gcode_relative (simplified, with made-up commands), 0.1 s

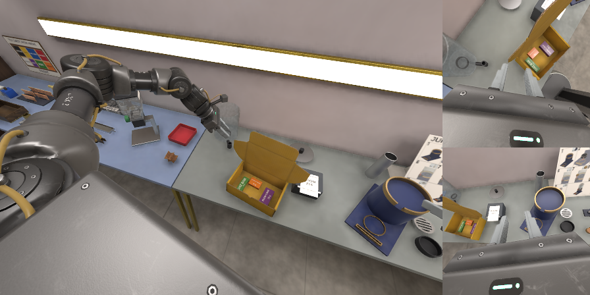R 566 -318 377, 74 29 -61, 38 -93 2, 35. L 599 327 274, 33 -47 -82, -83 -56 -1, 35. Base. Camera 115 41 822, 55 35 -76, 54 -84 0

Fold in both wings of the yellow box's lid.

T1 G91 G1 X3.7 Y15.4 Z-10.3 A-0.6 B0.7 C3.4 S35.2
T2 G91 G1 X1.5 Y0.5 Z-2.5 A0.2 B0.2 C-4.1 S35.3
